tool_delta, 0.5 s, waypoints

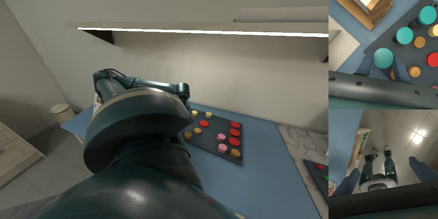R 321 168 -137, 0 100 0, 25 0 -97, 110. L 65 427 484, -6 93 35, 99 1 13, 42. Base. Head 75 39. Camera 571, 0 62 78, 100 0 0

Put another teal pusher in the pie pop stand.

R500500500 L615423429502500498493 B500500500 E499500
